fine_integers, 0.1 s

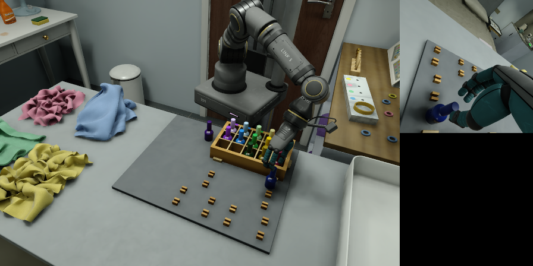R 397 399 889, 0 0 -100, 97 -25 0, 24, tips 13 21 105, 20 58 105, 6 58 106. Base. Camera 948 589 1439, -59 -50 -64, -65 76 1
39662,39888,88851,24851,19206,-18,2443,1287,2092,10478,2033,5803,10494,558,5787,10554,0,0,0

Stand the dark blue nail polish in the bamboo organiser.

39694,39904,88190,24852,19201,-20,2010,1287,2592,10478,2033,5603,10594,558,5487,10554,1,-3,-5
